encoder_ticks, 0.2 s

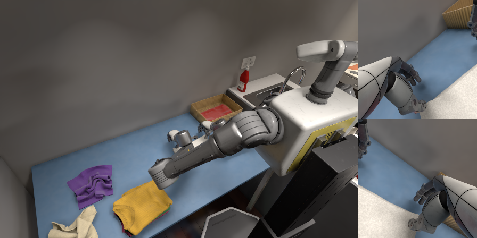R joints 52 16 -100 84 2 -69 110, 575 69 45, 15 1 -99, 98 9 15, 44, tips 14 21 134, 25 81 135, 7 81 135, -11 81 131. L joints 16 48 -59 99 -10 -49 82, 567 280 46, 15 0 -99, -99 -3 -14, 44, tips 14 -21 134, 25 -81 135, 7 -81 135, -11 -81 132. Torso joints 906. Base. Camera -290 688 1081, 68 -33 -66, -40 -92 5
2640,2229,907,3004,2066,1262,3296,44,14,21,134,25,81,135,7,81,135,-11,81,131,2227,2596,1375,3178,1938,1492,2978,44,14,-21,134,25,-81,135,7,-81,135,-11,-81,132,906,0,0,2048

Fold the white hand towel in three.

2673,2245,938,3046,2166,1263,3234,46,14,20,134,25,82,135,7,81,135,-11,82,131,2284,2633,1349,3228,2076,1443,2920,46,14,-19,134,25,-82,135,7,-82,135,-11,-83,132,906,0,0,2048
